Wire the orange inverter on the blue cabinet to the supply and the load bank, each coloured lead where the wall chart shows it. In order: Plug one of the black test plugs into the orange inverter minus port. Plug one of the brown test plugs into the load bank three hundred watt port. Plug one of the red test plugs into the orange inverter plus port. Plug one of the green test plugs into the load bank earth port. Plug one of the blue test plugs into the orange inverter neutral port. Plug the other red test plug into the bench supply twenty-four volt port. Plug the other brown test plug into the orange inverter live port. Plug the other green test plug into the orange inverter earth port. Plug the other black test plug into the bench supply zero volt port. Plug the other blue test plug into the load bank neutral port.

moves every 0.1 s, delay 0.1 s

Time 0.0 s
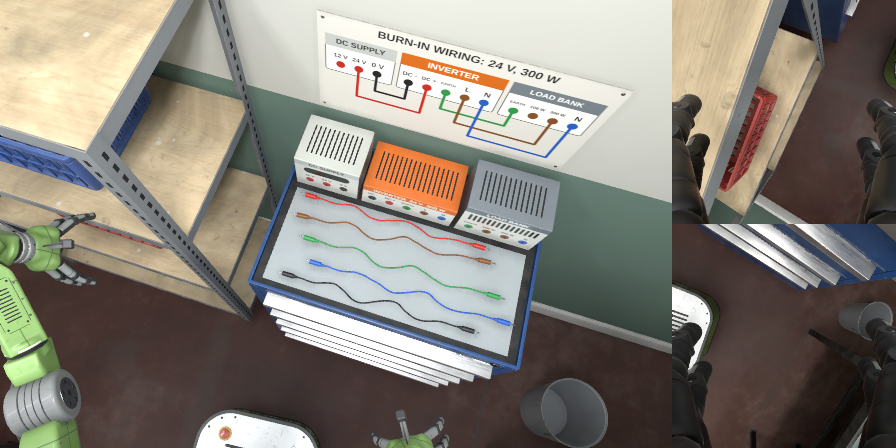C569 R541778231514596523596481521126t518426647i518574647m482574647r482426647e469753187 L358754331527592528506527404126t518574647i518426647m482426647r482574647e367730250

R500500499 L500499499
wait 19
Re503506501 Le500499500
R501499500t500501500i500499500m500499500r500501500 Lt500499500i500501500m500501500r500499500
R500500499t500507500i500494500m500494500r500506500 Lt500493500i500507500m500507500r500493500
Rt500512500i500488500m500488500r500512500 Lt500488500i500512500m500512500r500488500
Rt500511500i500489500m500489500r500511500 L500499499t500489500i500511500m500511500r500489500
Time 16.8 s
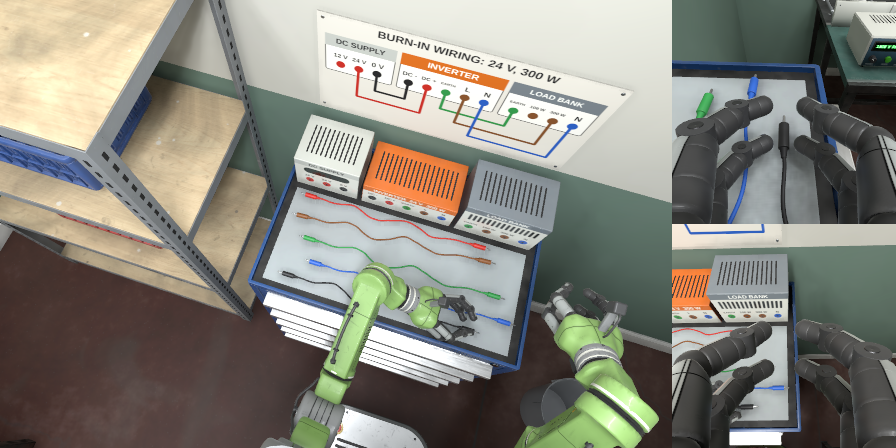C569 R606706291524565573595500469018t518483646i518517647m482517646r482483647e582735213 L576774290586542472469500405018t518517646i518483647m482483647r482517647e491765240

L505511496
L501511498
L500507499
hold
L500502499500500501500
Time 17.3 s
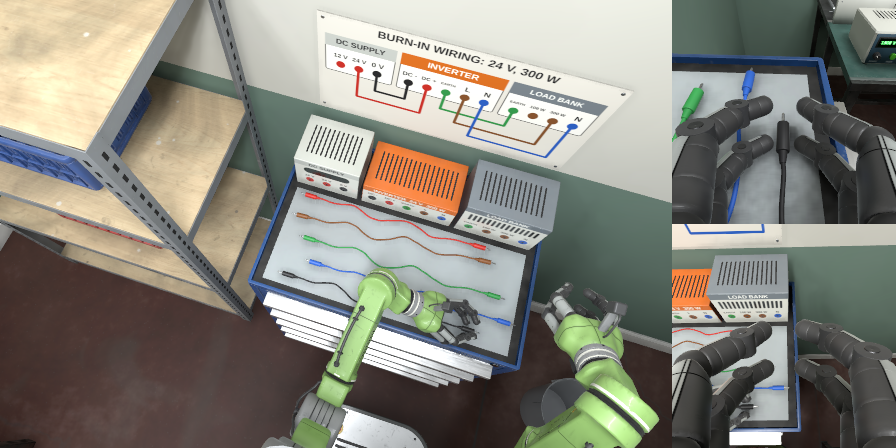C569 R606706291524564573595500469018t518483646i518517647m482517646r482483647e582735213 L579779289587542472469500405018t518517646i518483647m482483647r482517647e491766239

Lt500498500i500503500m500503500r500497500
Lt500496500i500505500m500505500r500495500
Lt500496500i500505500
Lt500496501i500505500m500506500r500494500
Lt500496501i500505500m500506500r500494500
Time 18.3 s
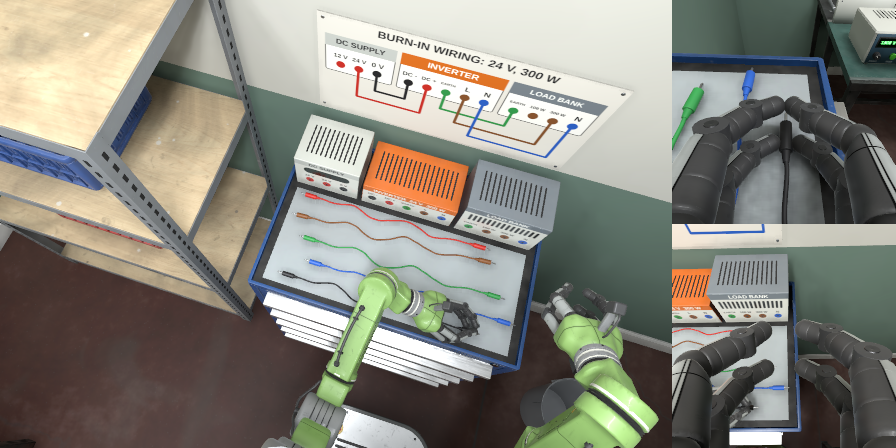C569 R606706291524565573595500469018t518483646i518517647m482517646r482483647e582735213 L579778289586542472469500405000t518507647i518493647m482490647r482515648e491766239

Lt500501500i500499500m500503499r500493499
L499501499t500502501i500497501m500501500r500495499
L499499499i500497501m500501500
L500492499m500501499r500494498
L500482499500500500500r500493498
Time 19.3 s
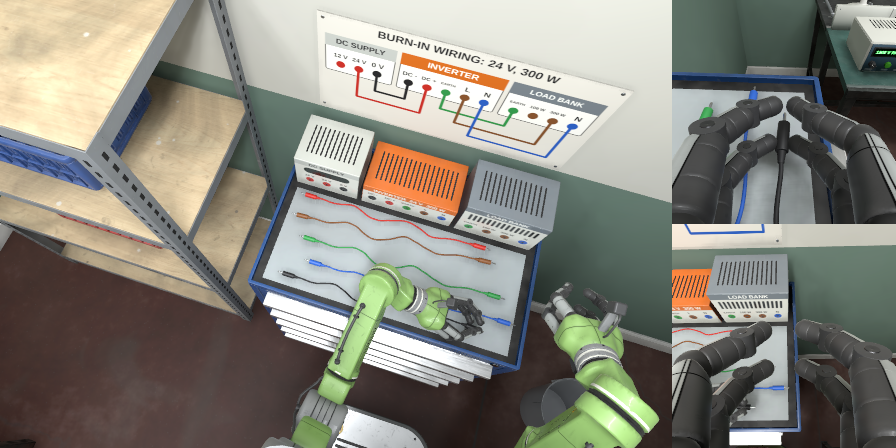C569 R606706291524564573595500469018t518483646i518517647m482517646r482483647e582735213 L579769289586543472469500405002t518509647i518491647m482487648r482511647e492765240

Lm500508497r500493498
hold
Lm500509497
Lr500493497
L498497502500497500500m500510497r500492497
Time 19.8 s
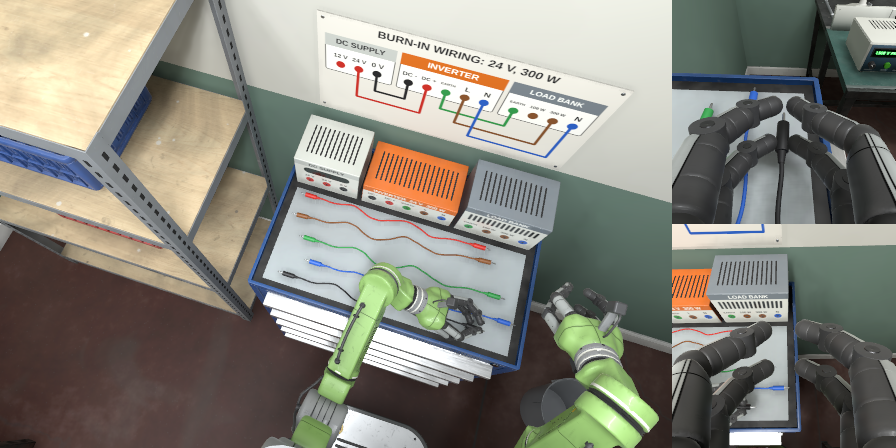C569 R606706291524565573595500469018t518483646i518517647m482517646r482483647e582735213 L579769289586542472469500405002t518509647i518491647m482487648r482511648e492764241

L493488512500489500500m500510496
L488478523500480500500m500511496r500492496
L485473528500476500500r500491496
L485473528501475500500
L485473529501474499500m500512495
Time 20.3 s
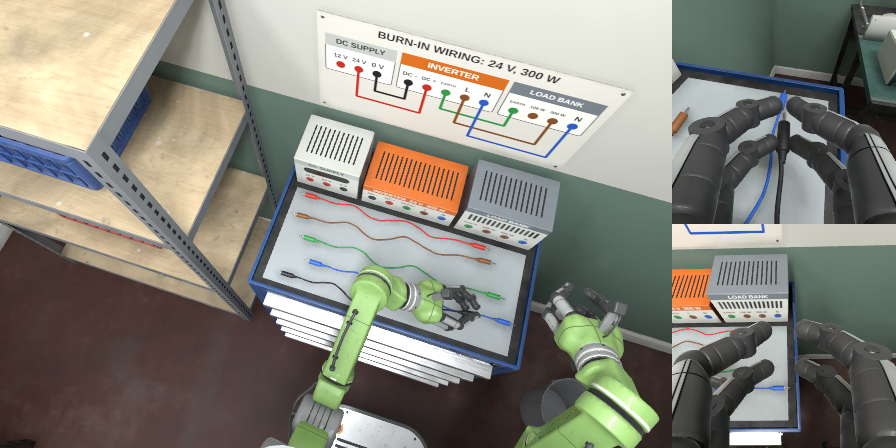C569 R606706291524565573595500469018t518483646i518517647m482517646r482483647e582735213 L575762298590543492491499400002t518509647i518491647m482488648r482511647e489765238

L485474529501474499500r500490496
L482478530500474500500
L477482532500474500500m500513495
L470487533501474500500r500489496
L465492534501474500500m500513494r500489495
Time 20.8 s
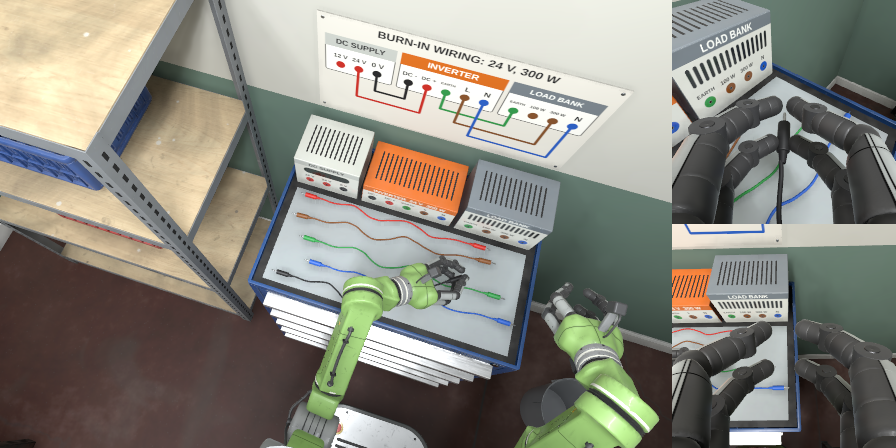C569 R606706291524565573595500469018t518483646i518517647m482517646r482483647e582735213 L566751315585542532535499406002t518509647i518491647m482488647r482512647e488764234

L459498536500474500500m500513494r500488495
L456501538500474500500
L454505538501474500500m500513494r500487494
L454508537501474500500m500514494
L455513535501475500500r500486494
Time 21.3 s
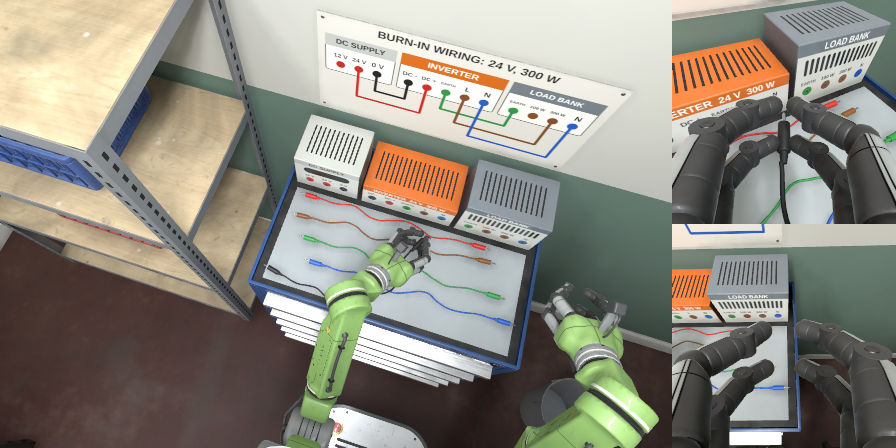C569 R606706291524565573595500469018t518483646i518517647m482517646r482483647e582735213 L545749335563542565572499431002t518509647i518491647m482489647r482512647e486765232

L458517532500476501500
L463522528500479501500
L469526524501482500500r500485494
L476529520501485500500m500515494
L483530517500488501500
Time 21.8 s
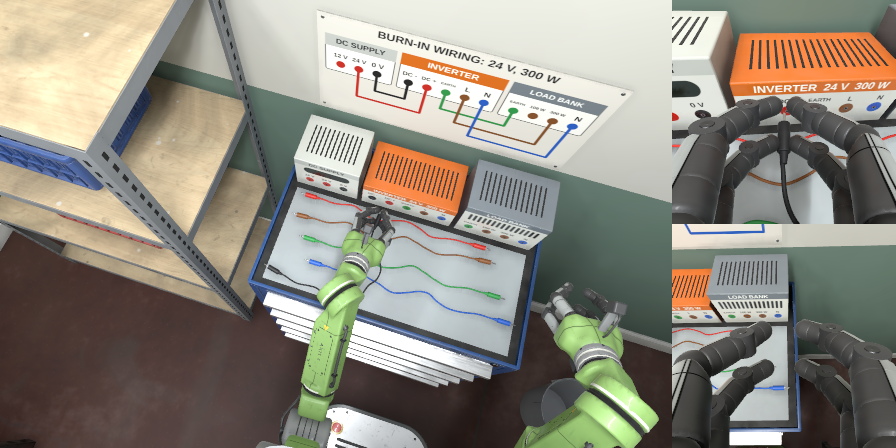C569 R606706291524565573595500469018t518483646i518517647m482517646r482483647e582735213 L525758352535542584593499462002t518509647i518491647m482489647r482512647e485766232

L493528514500493501500r500484493
L499523511m500515493
L501513506m500516493r500483493
hold
hold
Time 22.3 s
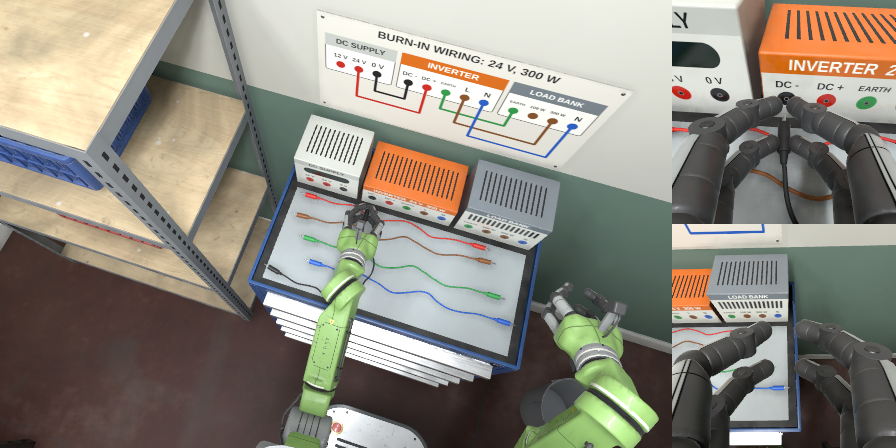C569 R606706291524565573595500469018t518483646i518517647m482517646r482483647e582735213 L520770359525542587596500473002t518509647i518491647m482489647r482512647e485767233

Lr500482493
Lr500482492
L500500499m500517493
L501500503500501500500r500481492
L504499511499503500500m500517492r500481491
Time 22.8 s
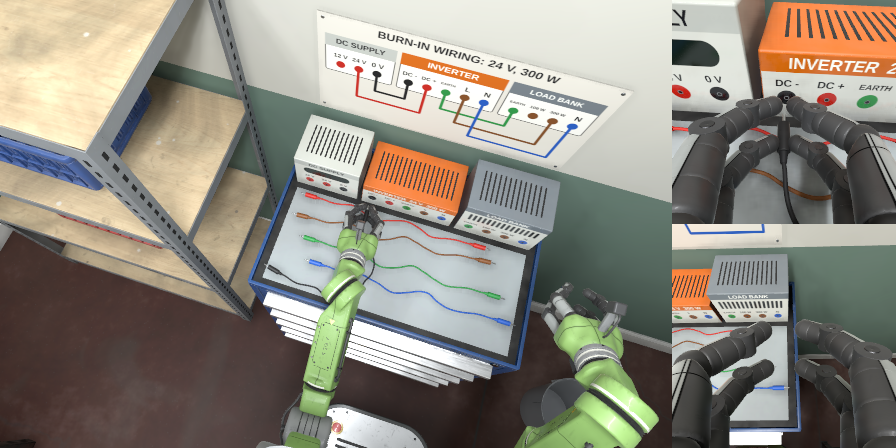C569 R606706291524565573595500469018t518483646i518517647m482517646r482483647e582735213 L520771359525542587596500473002t518509647i518491647m482489647r482511647e485767233

L505498516499504500500
L504499514500503500500m500518492r500481491
L503500509502501499500
L502499507506500498500
L502499506508501497500m500519491r500480491
